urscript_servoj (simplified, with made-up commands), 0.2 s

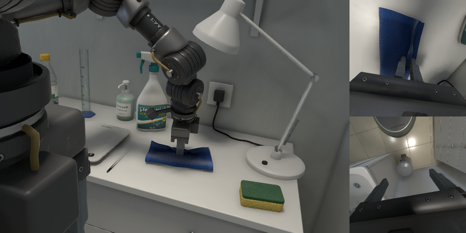R joints 140 -15 -132 88 -32 50 -159, 488 59 1050, 0 0 -100, 0 100 0, 110. L joints -54 122 8 84 -50 9 121, 422 695 827, -5 27 -96, -18 94 27, 13. Torso joints 667. Camera 608 -25 1237, -26 89 -39, 95 31 8
right: servoj([2.4431, -0.2683, -2.3108, 1.5287, -0.5504, 0.8664, -2.7716])
right: rq_move(0)
left: servoj([-0.9375, 2.1274, 0.1471, 1.4720, -0.8797, 0.1585, 2.1163])
left: rq_move(225)
set_torso([0.667])

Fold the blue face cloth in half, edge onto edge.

right: servoj([2.4423, -0.2692, -2.3114, 1.5272, -0.5504, 0.8673, -2.7720])
left: servoj([-0.9254, 2.1275, 0.1431, 1.4761, -0.8859, 0.1580, 2.1147])
left: rq_move(186)
